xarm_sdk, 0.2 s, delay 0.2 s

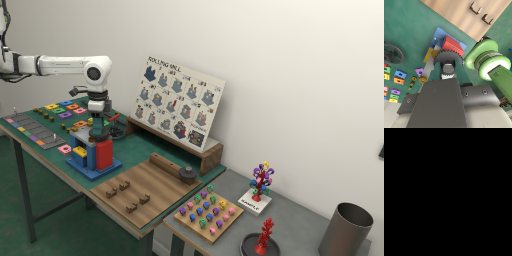R 674 57 185, 0 0 -100, -65 -76 0, 36. Base. Camera 179 -851 741, 66 59 -46, 71 -70 12
arm.set_servo_cartesian([673.9, 56.5, 184.8, -179.9, -0.2, -40.6])
arm.set_gripper_position(324)
base.move(0.0, 0.0, 0.0)

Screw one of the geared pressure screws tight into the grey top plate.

arm.set_servo_cartesian([674.2, 56.2, 184.2, -179.8, -0.1, 8.4])
